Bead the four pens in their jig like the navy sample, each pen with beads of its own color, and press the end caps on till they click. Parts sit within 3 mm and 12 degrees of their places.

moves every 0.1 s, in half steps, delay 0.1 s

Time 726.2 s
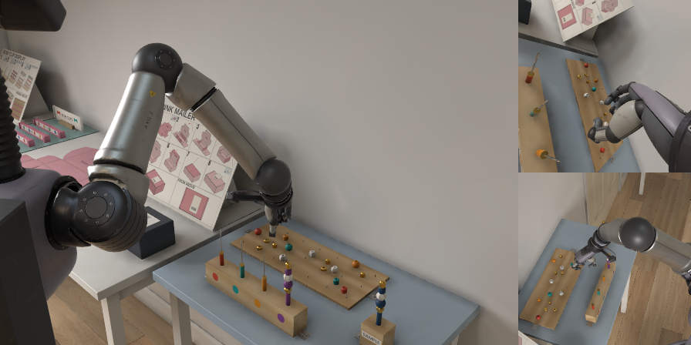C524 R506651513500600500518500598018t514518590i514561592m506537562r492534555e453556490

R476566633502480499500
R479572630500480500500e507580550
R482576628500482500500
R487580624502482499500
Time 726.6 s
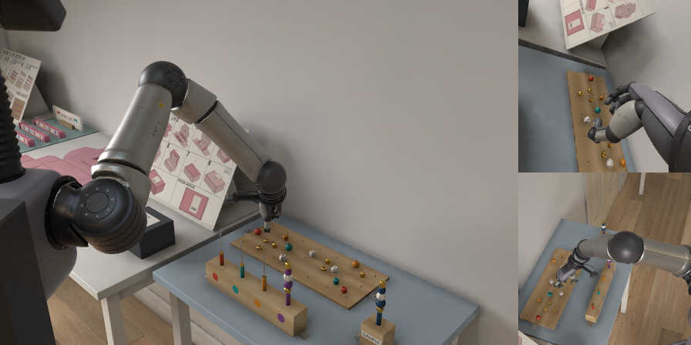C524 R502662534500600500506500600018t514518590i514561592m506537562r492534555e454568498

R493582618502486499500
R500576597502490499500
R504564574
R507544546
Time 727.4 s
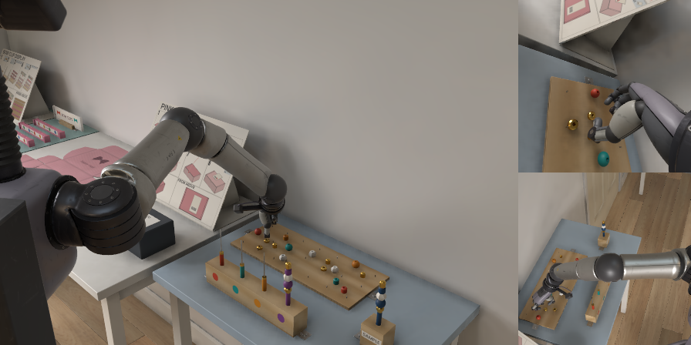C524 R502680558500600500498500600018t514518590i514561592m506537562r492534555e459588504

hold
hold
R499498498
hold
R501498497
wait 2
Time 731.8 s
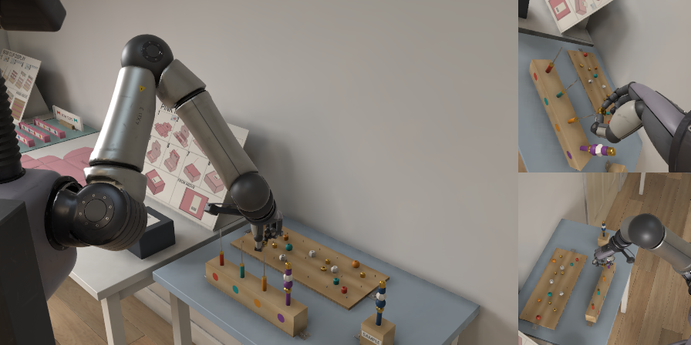C524 R501648489500600500539500592006t514525591i515550592m505537559r492534553e450548483

hold
hold
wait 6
R498512501496500502500
R497522504496500505500
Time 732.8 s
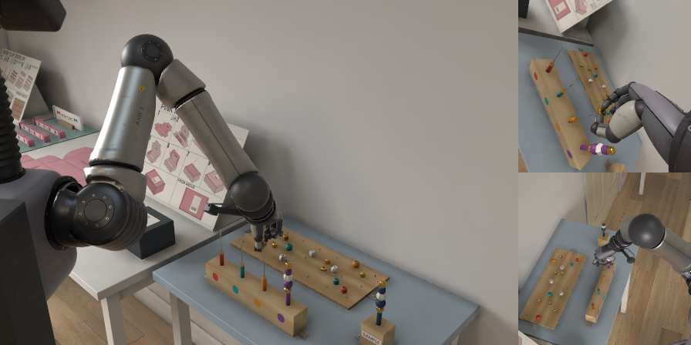C524 R501648489500600500539500592006t515525591i515549592m505537559r492535553e450548483

R499524503
R498520501
R497516499
R497516499
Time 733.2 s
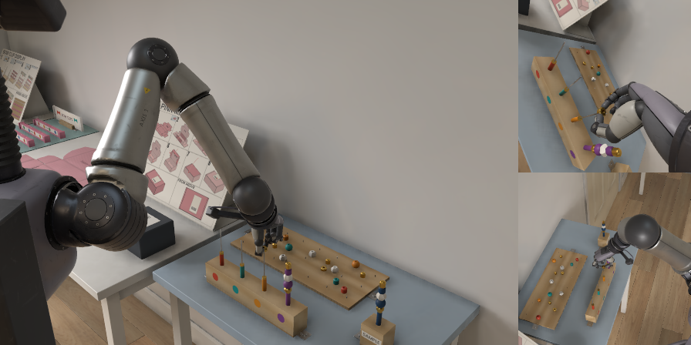C524 R501652490498600498539502592006t515525591i515549592m505537559r492535553e453550485

R497534499
R498554501
R498570501
R498574501
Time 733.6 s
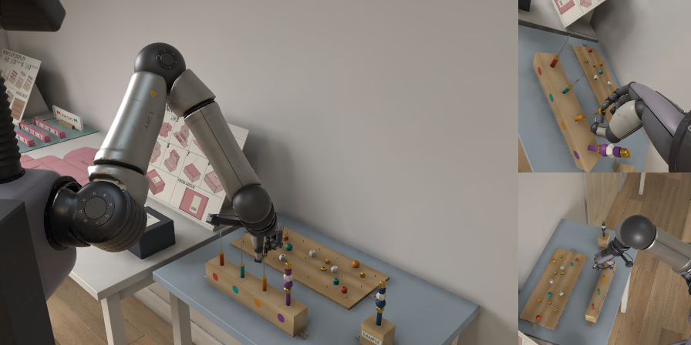C524 R501658490498600498538502592006t515525591i515549592m505537559r492535553e458555488

R497558499
R497536499499500498500
hold
hold
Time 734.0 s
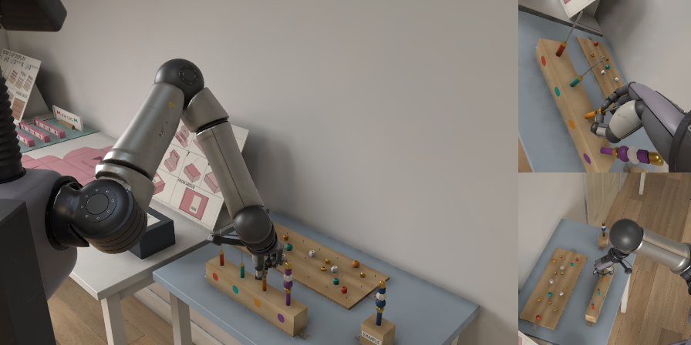C524 R501667490498600498538502592006t515525591i515549592m505537559r492535553e462561491

hold
hold
R499500498i500499500
R497502499t500499500i500499500
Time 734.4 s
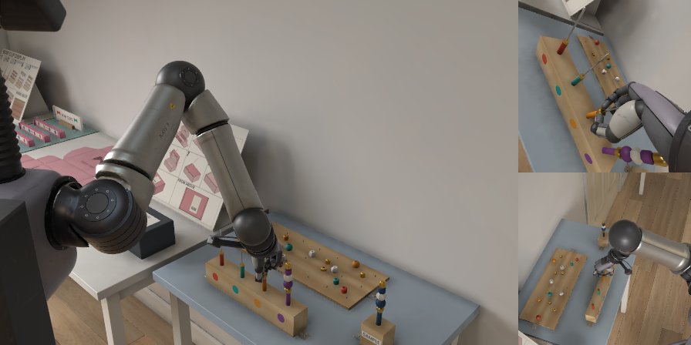C524 R501667490498600498538503592006t515525591i515549592m505537559r492535553e462562491

Rt500498500i500501500
R498496501t500497500i500503500
R499478498t500496500i500505499
R500456500t499493501i499510500m500500501r500500501
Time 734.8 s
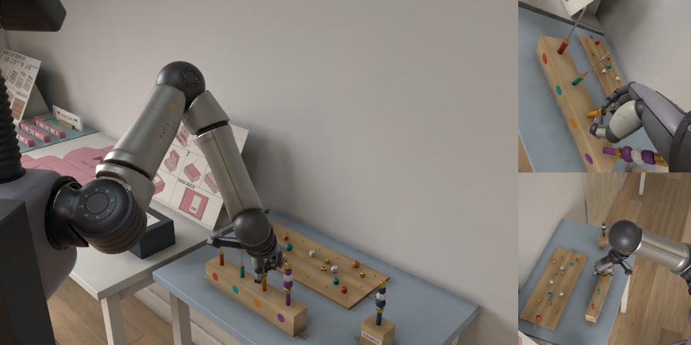C524 R501667490498600498538503592010t515521591i515552592m505537559r492535553e462561491

R504424503t499493500i498511500m500500502r500499502e457446473
R514402511t499496499m500500502e446436465
R542416530m500500502
R573446550502500499500r500500501
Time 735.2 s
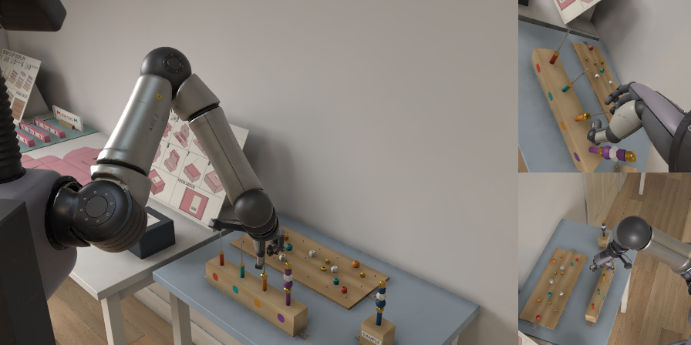C524 R503654491498600498538502592022t514515590i513563592m505537561r492534554e455552486

R596486566
R608514571
R609532573
R604542573
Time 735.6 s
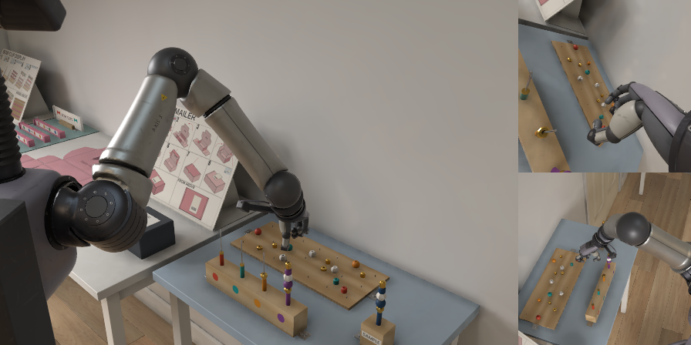C524 R520654502498600498538502592022t513515590i513563592m505537562r492534555e463557487

R601550570503500496500
R600556568
R599562566
R598566565
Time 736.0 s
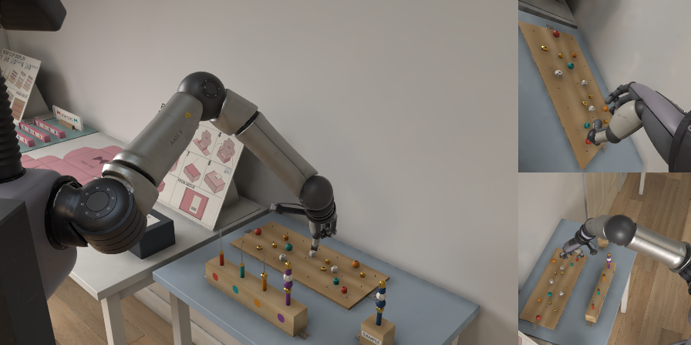C524 R536663514499600499538501592022t513515590i513563592m505537562r492534555e475570489

R597570563
R591572559504500498500
R577568550
R560558539
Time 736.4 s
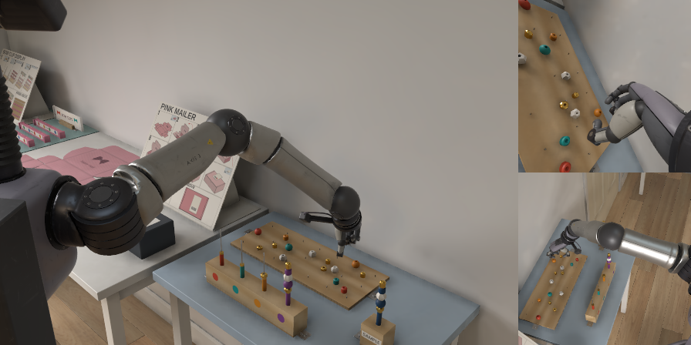C524 R552674524499600499538501592022t513515590i513563592m505537562r492534555e485589489

R540542525
R522528513
hold
hold
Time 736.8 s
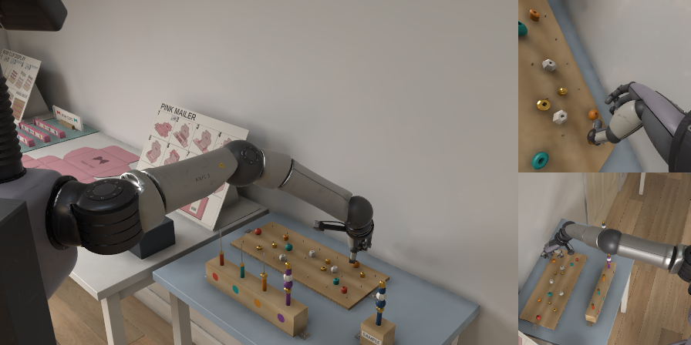C524 R557680527500600500538500592022t513515590i513563592m505537562r492534555e489600486

hold
hold
R500522500t501504500i501495499
R502542499
R501544497t501504500i501495500
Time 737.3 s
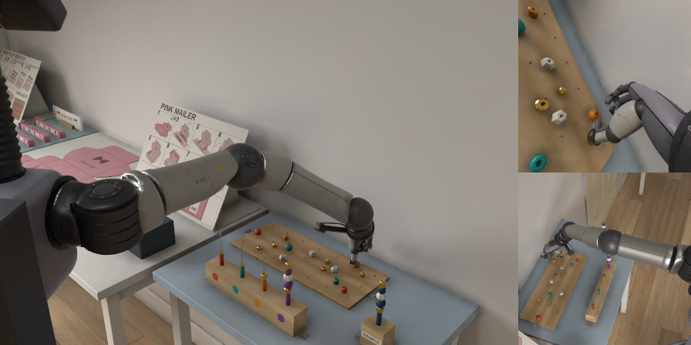C524 R557682527500600500538500592019t514517590i514561591m505537562r492534555e490603485

R501530497t500503500i500495500
Ri500495500
Rt500502500i500495500
Rt500503500i500495500
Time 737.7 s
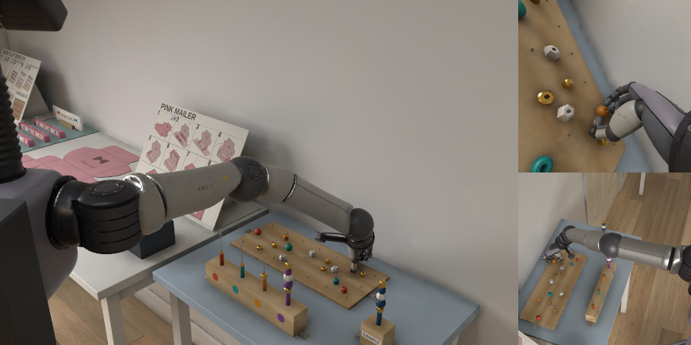C524 R558688527500600500538500592012t514521590i515555591m505537562r492534555e490607484

R497498499t501504500i501495500
Ri501495500
Rt500500499i500499500
Ri500499499m500500499r500500499
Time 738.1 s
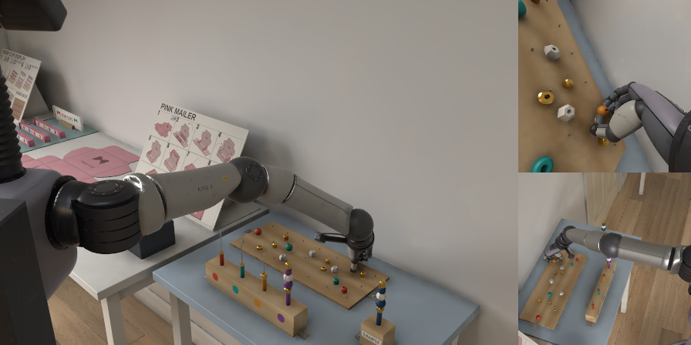C524 R558688527500600500538500592008t515523591i515550592m505537562r492534555e490607484

Rm500500498r500500498
R497488499t500502500i500498499
R496474497m500500498
R487456491
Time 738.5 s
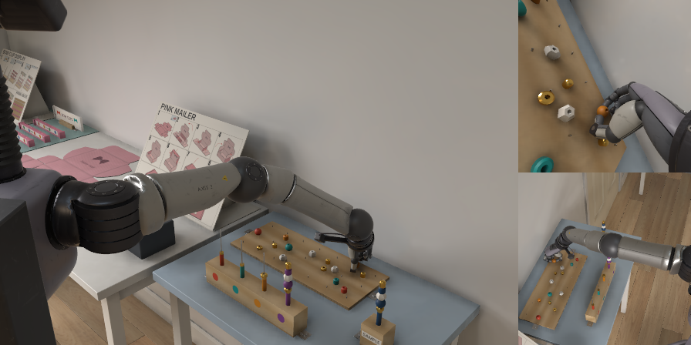C524 R558687527500600500538500592008t514523590i515551592m505537560r492534553e490605485

R474440484r500500499
R451430469
R430424455
R413424443
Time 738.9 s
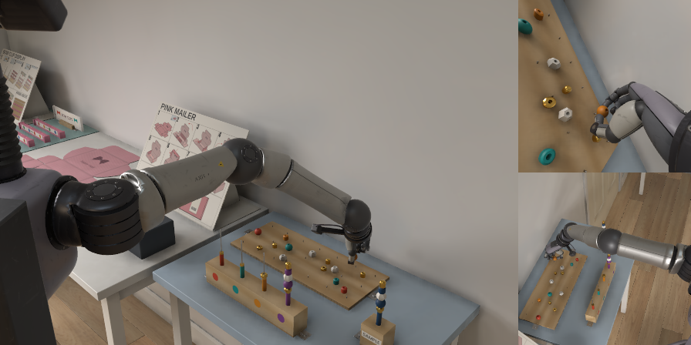C524 R553678524500600501538499592007t514524591i515551592m505537559r492534552e486590488

R406426438
R402430435
R399434434
R398436433498500501500
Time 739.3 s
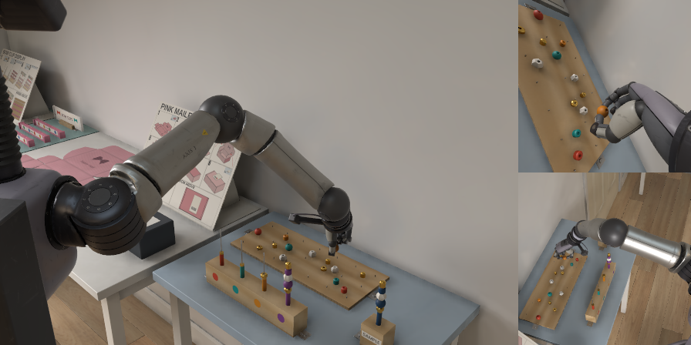C524 R539667515500600501538499592007t514524591i515551592m505537559r492534552e476571489

R398438433
R398440433
R397442434
R396446432
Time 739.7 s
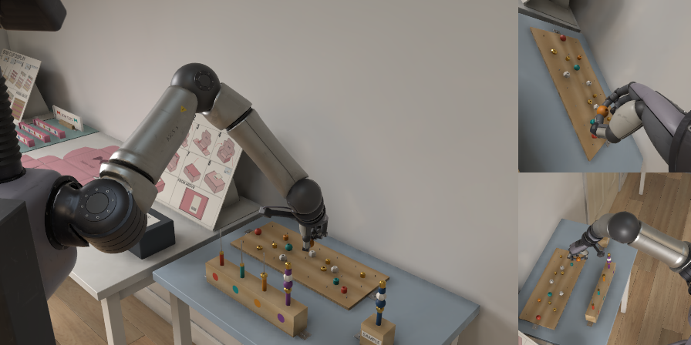C524 R523657504500600500538499592007t514524591i515551592m505537559r492534552e465557486

R397448434
R408456439
R422466448
R443480464
